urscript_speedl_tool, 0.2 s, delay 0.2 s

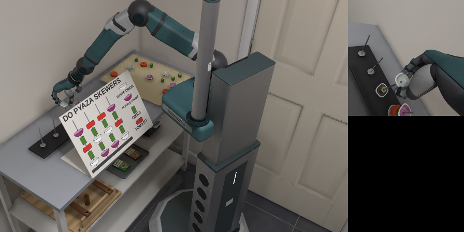R -434 1184 1405, 0 100 0, -99 0 14, 33, tips 15 21 124, 21 69 126, 4 70 125. Base. Camera 1345, 3 66 75, 100 -5 0

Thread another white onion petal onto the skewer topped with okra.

speedl(in_tool([0.003, 0.000, 0.001, 0.00, 0.00, 0.00]), a=5)
rq_move(207)
set_thumb([0.000, 0.000, 0.000])
set_index([0.000, 0.000, 0.000])
set_middle([0.000, 0.000, 0.000])
set_base([0.000, 0.000, 0.00])
